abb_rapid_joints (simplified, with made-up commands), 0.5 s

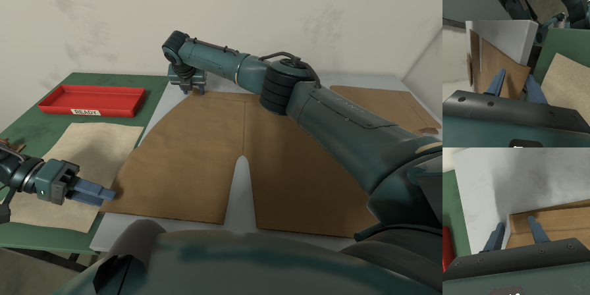R joints 81 7 -80 40 53 -75 61, 708 -145 838, 42 -22 -88, -42 -91 2, 51. L joints 97 54 -123 100 -27 59 -15, 376 144 825, -35 -74 -58, 25 52 -82, 45. Torso joints 298. Base. Head -20 49. Camera 103 -27 1223, 62 -23 -75, -34 -94 0
T_ROB_R: MoveAbsJ [81.4,6.8,-80.0,40.3,52.6,-75.5,61.1], v10, fine, tool0;
T_ROB_R: g_MoveTo 50.6;
T_ROB_L: MoveAbsJ [96.8,53.9,-123.1,99.6,-26.9,59.4,-14.8], v10, fine, tool0;
T_ROB_L: g_MoveTo 44.8;
Set_torso [297.6];
Set_base [0.0,0.0,0.0];
Set_head [-20.2,48.6];

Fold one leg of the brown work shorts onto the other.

T_ROB_R: MoveAbsJ [81.0,6.9,-80.2,40.3,52.4,-75.1,61.3], v10, fine, tool0;
T_ROB_R: g_MoveTo 27.6;
T_ROB_L: MoveAbsJ [98.1,53.4,-124.6,100.1,-25.9,58.7,-15.1], v20, fine, tool0;
Set_base [-0.1,0.1,0.0];
Set_head [-20.2,48.5];
